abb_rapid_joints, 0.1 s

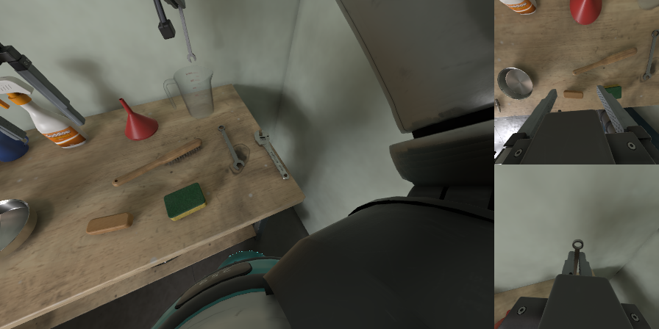R joints 117 6 -126 64 -118 61 -89, 685 -88 311, 84 -31 -44, -34 -94 0, 8. L joints 108 51 -90 98 -77 102 -132, 410 211 234, 0 0 -100, 0 -100 0, 80. Torso joints 277. Camera 76 -27 434, 51 -21 -83, -39 -92 0
T_ROB_R: MoveAbsJ [117.2,6.4,-125.7,64.4,-117.9,61.2,-88.6], vmax, fine, tool0;
T_ROB_R: g_MoveTo 8.4;
T_ROB_L: MoveAbsJ [107.9,51.1,-90.3,98.3,-76.8,101.7,-131.5], vmax, fine, tool0;
T_ROB_L: g_MoveTo 80.0;
Set_torso [277.0];

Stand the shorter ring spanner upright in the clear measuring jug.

T_ROB_R: MoveAbsJ [115.2,5.6,-124.8,63.4,-122.5,62.1,-86.0], vmax, fine, tool0;
T_ROB_R: g_MoveTo 0.0;
T_ROB_L: MoveAbsJ [107.9,51.1,-90.3,98.2,-76.7,101.8,-131.6], vmax, fine, tool0;
